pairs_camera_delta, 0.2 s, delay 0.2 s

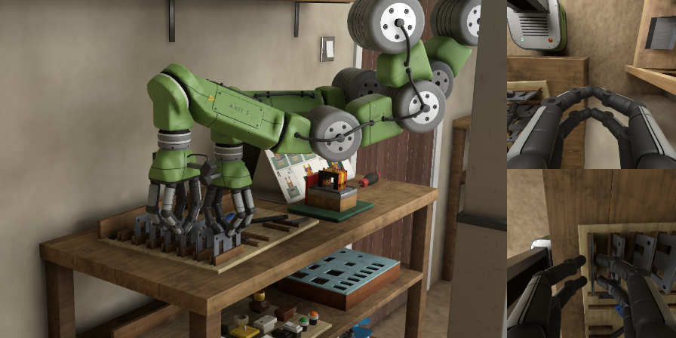R -55 124 1505, -2 97 22, -84 -14 53, 14, tips 18 -15 146, 18 15 146, -18 15 147, -18 -15 147. L -144 107 1312, -2 97 23, -60 17 -78, 0, tips 18 8 144, 18 -4 144, -18 -6 144, -18 6 144. Base. Camera 536, 2 -97 -22

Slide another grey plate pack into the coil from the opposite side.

R: position x=+0 y=+7 z=+1 rotation rx=-0.1 ry=+0.0 rz=+0.1 grip=+1 thumb thumb_x=+0 thumb_y=+0 thumb_z=+0 index index_x=+0 index_y=+1 index_z=+0 middle middle_x=+0 middle_y=+0 middle_z=+0 ring ring_x=+0 ring_y=+0 ring_z=+0 | L: position x=+0 y=+0 z=+0 thumb thumb_x=+0 thumb_y=-2 thumb_z=-1 index index_x=+0 index_y=+4 index_z=-1 middle middle_x=+0 middle_y=+3 middle_z=-2 ring ring_x=+0 ring_y=-3 ring_z=-2 | base forward=+0 left=+0 turn_left=+0.0
